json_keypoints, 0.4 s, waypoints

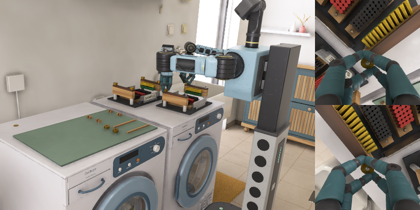R 527 -227 965, 0 0 -100, 51 86 -1, 0, tips 19 -10 132, 19 0 128, -19 11 132, -19 3 126. L 515 30 965, 0 0 -100, -78 63 0, 0, tips 21 -2 127, 19 -12 132, -19 5 126, -19 13 133. Base. Camera -480 1456 1420, 56 -77 -30, -79 -61 6
{"right": {"points": [527.8, -226.0, 1085.4, 522.4, -235.1, 965.5, 532.6, -217.9, 965.4], "thumb": [18.7, -9.5, 132.0], "index": [18.6, 0.2, 128.4], "middle": [-18.6, 10.6, 131.9], "ring": [-18.6, 3.0, 125.5]}, "left": {"points": [515.0, 30.1, 1085.1, 507.4, 36.1, 965.1, 523.0, 23.5, 965.1], "thumb": [20.8, -2.1, 127.2], "index": [18.6, -11.5, 132.4], "middle": [-18.6, 5.2, 125.5], "ring": [-18.6, 13.0, 133.2]}, "base": [0.0, 0.0, 0.000]}

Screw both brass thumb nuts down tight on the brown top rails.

{"right": {"points": [527.7, -226.3, 1086.1, 521.8, -234.9, 966.1, 532.7, -218.2, 966.0], "thumb": [18.3, 2.3, 127.1], "index": [18.6, -5.5, 126.1], "middle": [-18.6, -4.2, 125.4], "ring": [-18.6, 3.6, 126.4]}, "left": {"points": [513.8, 28.5, 1085.1, 506.3, 35.9, 965.1, 521.2, 22.6, 965.0], "thumb": [19.0, -1.5, 127.7], "index": [18.6, 5.7, 124.3], "middle": [-18.6, 5.0, 126.4], "ring": [-18.6, -7.7, 123.7]}, "base": [0.3, -0.7, 0.001]}
